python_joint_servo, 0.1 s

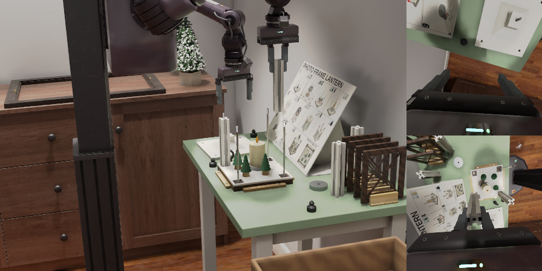R joints 122 17 -112 106 -70 25 90, 436 -32 326, 1 0 -100, -100 5 -1, 25. L joints 98 71 -122 105 -66 -4 45, 412 375 136, 0 0 -100, -97 -23 0, 110. Torso joints 814. Base. Camera -124 -1646 682, 19 93 -31, 98 -21 -4
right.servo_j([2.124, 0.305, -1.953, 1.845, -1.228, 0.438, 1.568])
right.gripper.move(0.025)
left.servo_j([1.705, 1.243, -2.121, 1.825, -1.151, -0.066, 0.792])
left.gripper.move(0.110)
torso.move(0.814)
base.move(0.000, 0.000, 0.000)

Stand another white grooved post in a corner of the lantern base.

right.servo_j([2.143, 0.198, -1.910, 1.784, -1.236, 0.490, 1.574])
right.gripper.move(0.000)
left.servo_j([1.705, 1.241, -2.121, 1.825, -1.152, -0.066, 0.793])
